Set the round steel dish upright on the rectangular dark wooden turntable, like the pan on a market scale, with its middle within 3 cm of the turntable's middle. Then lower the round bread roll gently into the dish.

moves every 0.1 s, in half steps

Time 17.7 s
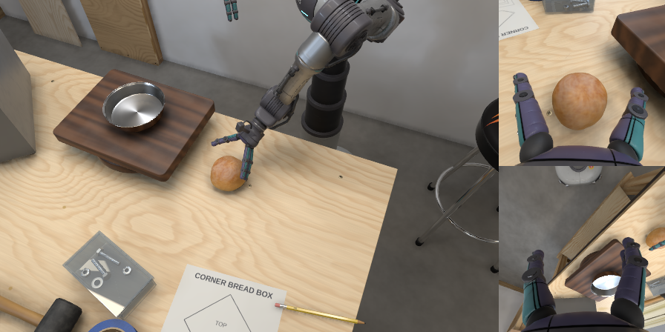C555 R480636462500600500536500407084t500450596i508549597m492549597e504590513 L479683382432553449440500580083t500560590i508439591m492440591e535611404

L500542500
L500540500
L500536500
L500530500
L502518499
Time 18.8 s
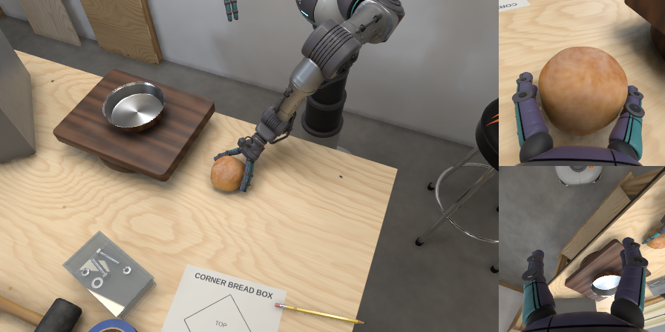C555 R480636462500600500536500407084t500450596i508549597m492549597e504590513 L480694381432553449440500580083t500554594i508444594m492447595e532621401

Lt500495502i500506502m500509503
Li500506502m500508502
Lt500497500i500507502m500508501
Lt500497500i500507501m500506500
Lt500495501i500507501
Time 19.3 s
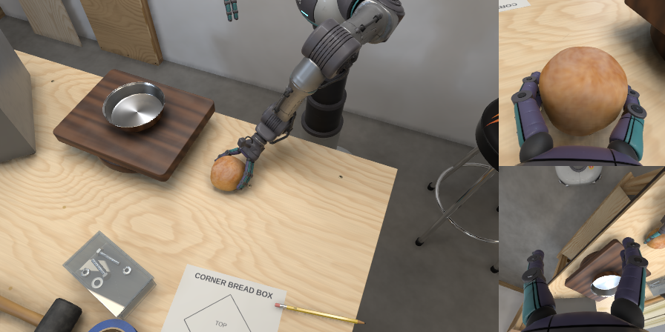C555 R480636462500600500536500407084t500450596i508549597m492549597e504590513 L480694381432553449440500580081t500549595i508454596m492457596e532621401

Lt500492501i500507500
hold
Li500503500
hold
L501496502
L501484502
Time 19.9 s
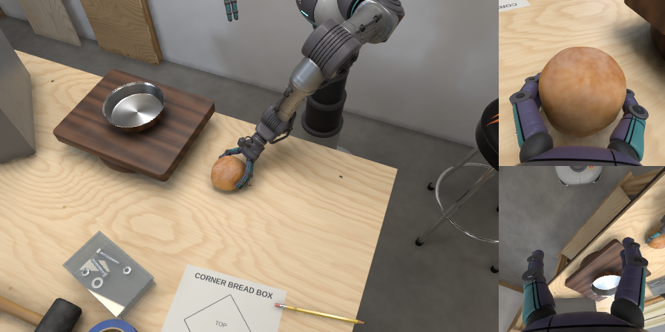C555 R480636462500600500536500407084t500450596i508549597m492549597e504590513 L480694381432553449440500580073t500543596i508458596m492458596e532621401

L500468500
L500452500
L500440500
L500434500
L500438500
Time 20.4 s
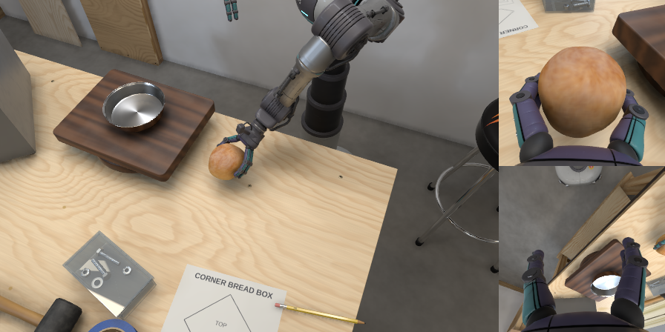C555 R480636462500600500536500407084t500450596i508549597m492549597e504590513 L479681381432553449440500580073t500543596i508458596m492458596e537610403

L501452502
L501466502
L500482500
hold
hold
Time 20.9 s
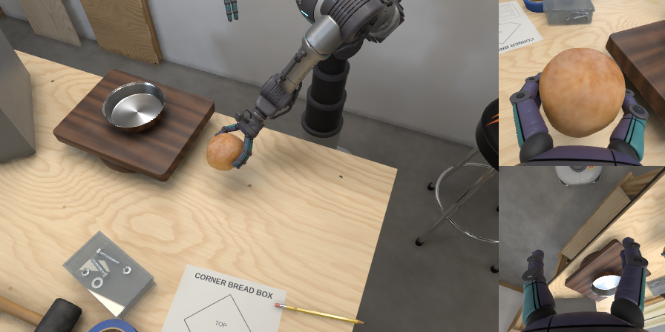C555 R480636462500600500536500407084t500450596i508549597m492549597e504590513 L480673381432553449440500580073t500542596i508458596m492458596e540604406

hold
L486488508499504498500
L471474519499510498500
L454460529498516501500
L438450538500520500500
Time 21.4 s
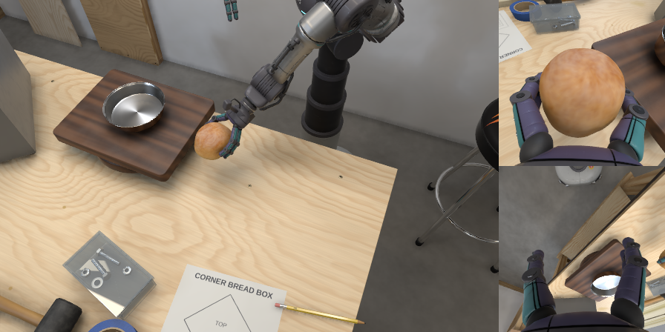C555 R480636462500600500536500407084t500450596i508549597m492549597e504590513 L472666386428553455447501585073t500542596i508458596m492458596e538601409

L423448548500526500500
L413450554500530500500
L407462557500530500500
L402472561500532500500
L401484562500532500500
